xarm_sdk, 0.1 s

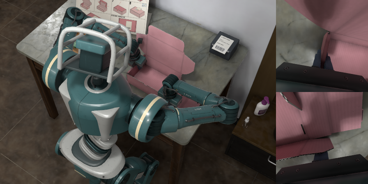R 330 -151 25, 0 -1 -100, -5 -100 1, 0. L 460 115 37, 27 0 -96, -4 -100 -1, 9. Base. Camera -570 -594 1569, 48 33 -82, 55 -83 -1
right.set_servo_cartesian([329.9, -150.7, 25.0, 179.5, 0.1, -2.9])
right.set_gripper_position(0)
left.set_servo_cartesian([460.4, 115.3, 37.1, -179.5, -15.4, -2.7])
left.set_gripper_position(68)
base.move(0.0, 0.0, 0.0)

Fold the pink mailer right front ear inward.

right.set_servo_cartesian([355.7, -156.6, 27.7, 179.6, 0.0, -3.0])
left.set_servo_cartesian([459.4, 115.3, 32.1, -179.1, -14.7, -2.9])
left.set_gripper_position(1)
